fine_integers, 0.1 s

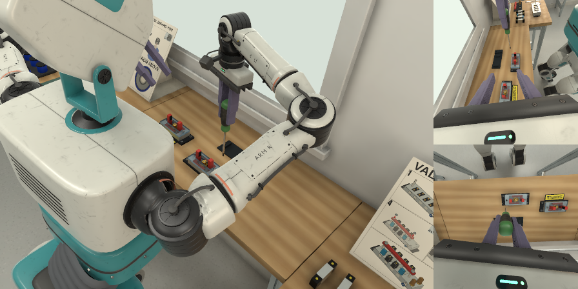R 448 -31 231, 0 0 -100, 30 96 0, 29. L 452 243 238, 10 -76 -64, -99 -8 -7, 60. Base. Camera -213 -504 844, 60 45 -66, 64 -77 6
44813,-3102,23071,-4702,-31048,12,2855,45228,24291,23802,17691,-16865,8993,5984,0,0,0

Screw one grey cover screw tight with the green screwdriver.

42316,-2354,20371,-4727,-31040,4,0,45214,24280,23802,17686,-16873,9008,5984,-6,-4,-1
